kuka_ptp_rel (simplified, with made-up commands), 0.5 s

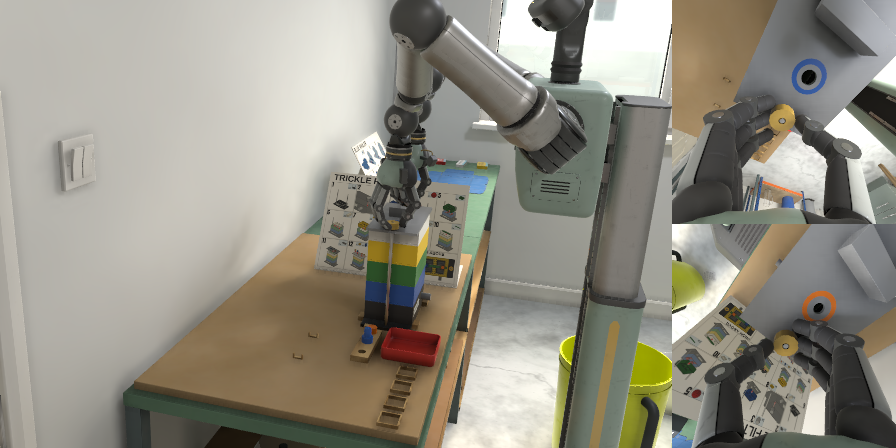R joints 121 28 -109 129 -70 18 141, 393 -101 293, 0 0 -100, 66 75 0, 26, tips 0 -21 144, 23 19 146, 0 23 147, -23 18 146. L joints 133 25 -124 132 -55 20 -140, 390 113 292, 0 0 -100, -88 -47 0, 26, tips 0 21 145, 23 -19 147, 0 -23 147, -23 -19 147. Torso joints 775. Base. Camera 106 1603 739, 26 -92 -29, -96 -29 4

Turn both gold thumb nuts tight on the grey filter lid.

R: PTP_REL {A1 -0.45, A2 0.16, A3 0.71, A4 0.12, A5 -0.48, A6 -0.01, A7 18.43}
R: GRIP(9.7)
R: SET_thumb({thumb_x 0.0, thumb_y 3.8, thumb_z -0.5})
R: SET_index({index_x 0.0, index_y -1.4, index_z 0.5})
R: SET_middle({middle_x 0.0, middle_y -2.6, middle_z -0.9})
R: SET_ring({ring_x 0.0, ring_y -0.2, ring_z -0.7})
L: PTP_REL {A1 1.37, A2 -0.45, A3 -1.44, A4 0.22, A5 1.55, A6 0.46, A7 -17.71}
L: GRIP(22.7)
